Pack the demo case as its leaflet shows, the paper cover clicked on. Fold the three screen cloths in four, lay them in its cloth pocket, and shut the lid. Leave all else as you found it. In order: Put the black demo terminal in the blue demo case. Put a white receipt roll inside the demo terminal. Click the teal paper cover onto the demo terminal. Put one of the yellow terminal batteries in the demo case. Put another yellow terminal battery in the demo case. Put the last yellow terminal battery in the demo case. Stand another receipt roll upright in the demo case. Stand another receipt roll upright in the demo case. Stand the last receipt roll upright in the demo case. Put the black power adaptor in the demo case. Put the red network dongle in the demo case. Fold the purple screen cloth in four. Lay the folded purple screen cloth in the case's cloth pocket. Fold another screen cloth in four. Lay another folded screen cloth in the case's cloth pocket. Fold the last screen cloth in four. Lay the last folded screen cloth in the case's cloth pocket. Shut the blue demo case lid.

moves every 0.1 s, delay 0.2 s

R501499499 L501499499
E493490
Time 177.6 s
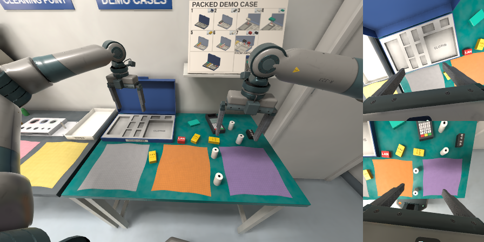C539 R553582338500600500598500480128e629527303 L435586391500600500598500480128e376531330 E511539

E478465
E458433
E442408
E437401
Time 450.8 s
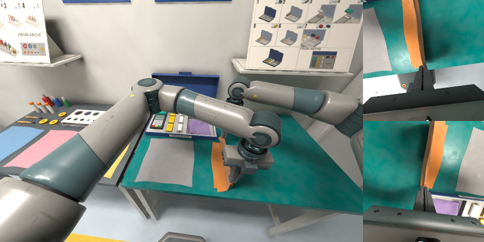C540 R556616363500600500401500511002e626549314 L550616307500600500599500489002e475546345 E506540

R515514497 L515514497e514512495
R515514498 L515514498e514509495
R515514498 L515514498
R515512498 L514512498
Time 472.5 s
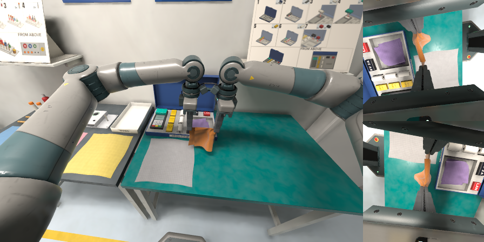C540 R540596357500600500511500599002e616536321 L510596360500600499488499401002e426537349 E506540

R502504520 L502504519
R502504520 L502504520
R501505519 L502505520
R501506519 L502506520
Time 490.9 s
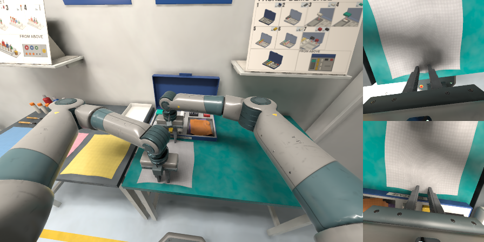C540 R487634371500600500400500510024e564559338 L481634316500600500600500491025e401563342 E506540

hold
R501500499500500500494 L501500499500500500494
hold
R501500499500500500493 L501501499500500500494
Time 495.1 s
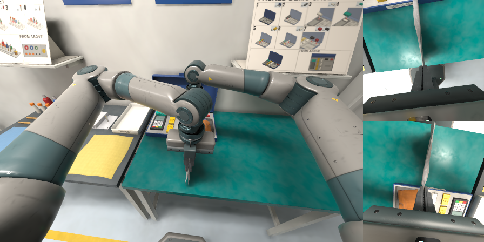C540 R515602367500600500401500510002e593540332 L509602312500600500599500490002e435537350 E506540

R527499497 L527499496
R527499497 L527499496
R527499496 L527499496
R526499496 L526499496
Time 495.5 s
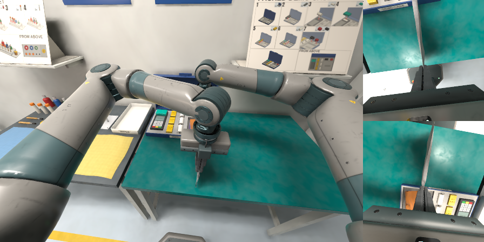C540 R525601366500600500401500510002e602540329 L518601311499600500599501489002e446536350 E506540

R526499496 L526500495
R524499497 L524500495
R517499497 L516499497
L507499498
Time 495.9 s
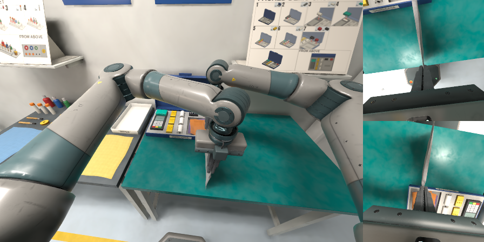C540 R534601365500600500401500511002e610541325 L528601310500600500599500489002e455536349 E506540

hold
hold
R499499500
hold
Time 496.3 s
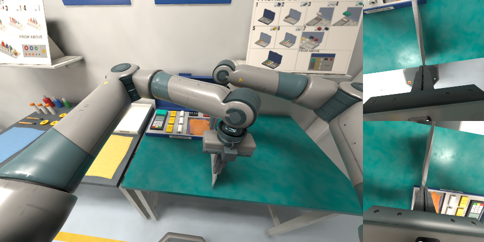C540 R538601364500600499401500510002e612541324 L531601309500600500599500489002e457536348 E506540

hold
hold
L498499498
hold
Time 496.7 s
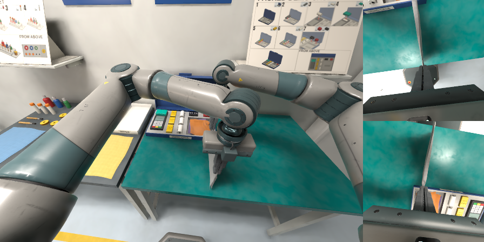C540 R538601364500600499401500510002e612541324 L531601309500600500599500489002e457536348 E506540

hold
hold
hold
hold
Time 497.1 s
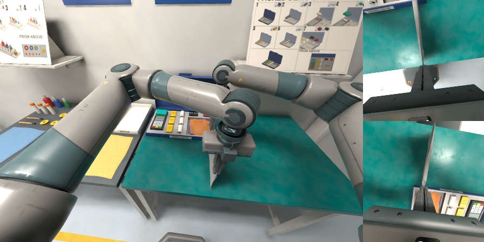C540 R538601364500600499401500510002e612541324 L531601309500600500599500489002e457536348 E506540

R504503499 L504503499
R509507498 L509507498
R513510498 L512511497
R514511498 L514511497
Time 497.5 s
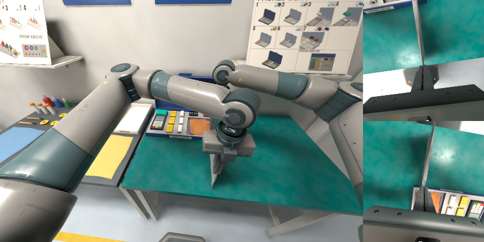C540 R539602364500600499401500510002e613542323 L532602309500600500599500489002e458537348 E506540

R514511498 L514512497
R513512498 L514512497
R514513498 L514513497
R514514498 L515514497
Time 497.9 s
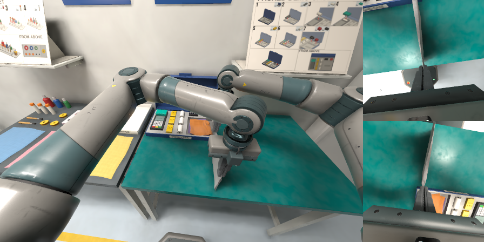C540 R544606364500600499401500510002e617545321 L537606308499600500599501489002e463540348 E506540

R515514497 L515514497
R515513498 L515514497
R515514498 L515514497
R515514498 L515514498
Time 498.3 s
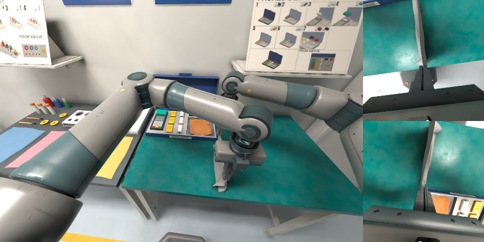C540 R549612363500600499401500510002e622548318 L543612308499600500599501489002e469543347 E506540

R515514498 L516514497
R515513498 L516514498
R515514497 L515514497
R515514497 L515514497
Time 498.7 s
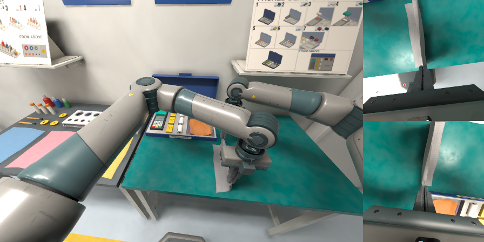C540 R555617363500600499401500510002e626551315 L548617307499600500599501489002e474547345 E506540

R515514498 L515514497
R515513498 L515514497
R515513498e509505492 L515514497
R515513498 L515513497
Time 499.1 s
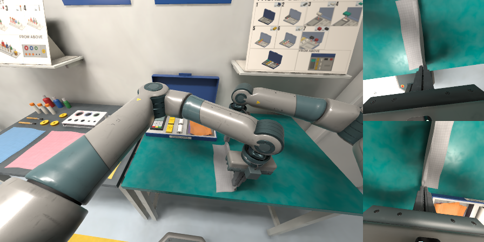C540 R561623362500600499401500510002e630554312 L554623307499600500599501489002e479551343 E506540

R514513498 L514513498
R513512498 L513512498
R511510498 L512510497
R509507498 L510508497
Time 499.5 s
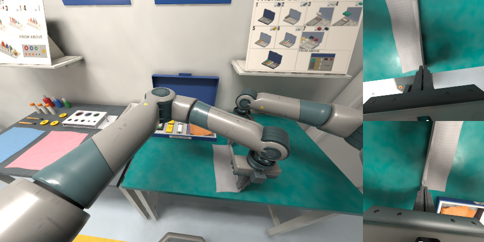C540 R566628361500600499401500510002e633556309 L560628306499600500599501489002e484554341 E506540

R507506498 L508506498
R506504499 L506505498e506502497
R506504499 L505504498e506502497
R506503499500500500514 L505503499500500500514e506502497
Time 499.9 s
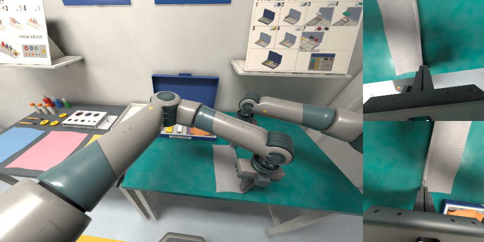C540 R570631361500600499401500510002e635557307 L564631305500600500599500489002e487556340 E506540

R506502499 L505502498e506502497
R505501499500500500519 L505500498500500499514
R504499499 L505499499
R503498498 L504498499
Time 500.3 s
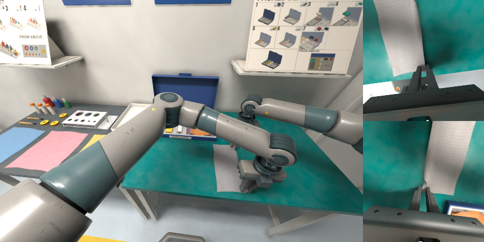C540 R572632361500600499401500510024e636558305 L566633305499600500599501489025e489556339 E506540

R503497498 L503498499
R503496498501500500506 L503497499500500500505
R502492499 L502492499
R501486499 L501486499
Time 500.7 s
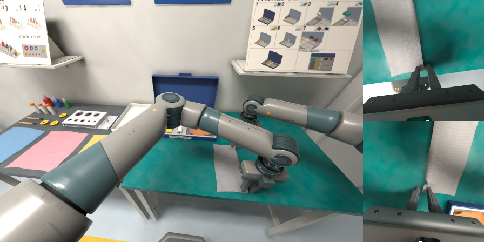C540 R574632360499600499401500511030e637558304 L568632305500600500599500489030e490556338 E506540

R500482500 L500482499
R500481499 L500482499
R500482499 L500482499
R500483499 L500483499
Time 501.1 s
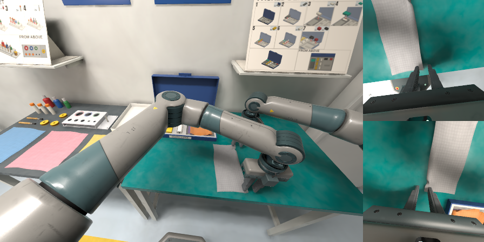C540 R575628361499600500401499510030e638555304 L568628305500600500599500489030e490553338 E506540

R500488499 L500488499
R499493499 L499493499
hold
hold
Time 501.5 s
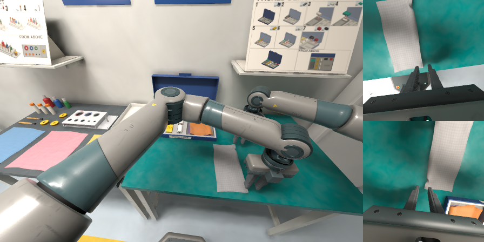C540 R575623360499600500401499510030e638553303 L569623305500600500599500489030e491550338 E506540

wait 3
R498499499
hold
R498500500
hold
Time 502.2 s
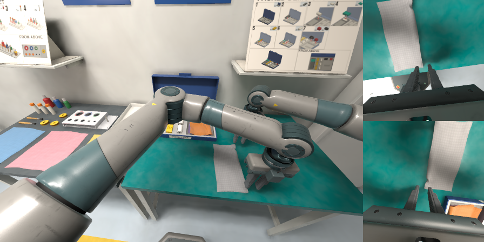C540 R575622360499600500401499510030e638553304 L568622305500600500599500489030e491550338 E506540

hold
hold
R502498495500508500516 L491499503500507500516
R504498492500515500500 L482499507500514500500
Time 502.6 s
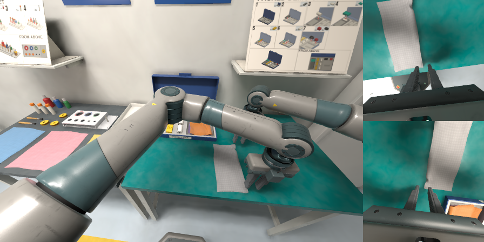C540 R575623361499600500401499510030e638553304 L568622305500600500599500489030e491550338 E506540

R507498490500520500500 L476499510500519500500
R507498490500520500500e507499492 L475499511500520500500
R507498489500520500500e507496492 L475499511500521500500
R506499489500520500500e507497492 L475499511500521500500
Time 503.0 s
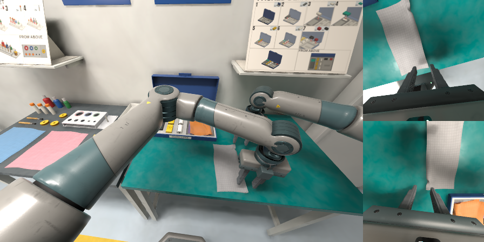C540 R577622358499600500405499531046e640553301 L562622308500600500595500469046e484550342 E506540

R505499488500521500500e506501492 L476499511500521500500e483502506
R504499488500521500500 L477499512500520501500e478498508
R503499487500521500500 L479499513500520501500
R502500486499520500500 L481500514500520500500
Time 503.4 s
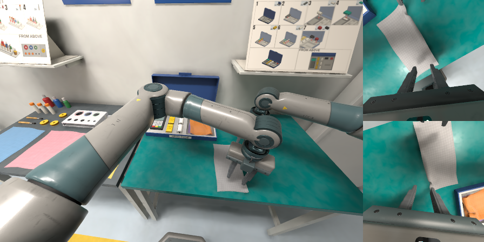C540 R579622354499600500416499555046e643552297 L553622313500600500584500445046e475550345 E506540

R500501485499520500500 L483501514500520500500
R498501485499520500500 L485501515500520500500
R497501485500520499500 L486501516500521500500
R497501485500520500500 L486501516500521500500
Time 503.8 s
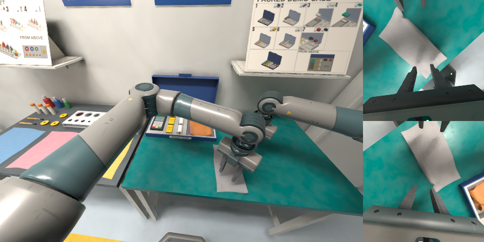C540 R580624349499600500433499575046e646554295 L547624318500600500567500426046e468551347 E506540

R495501485500521500500 L487501516500520500500
R494501485500521500500 L488502516501520500500
R492501485500520500500 L490502515501520500500
R491502485500520500500 L491502515500520500500
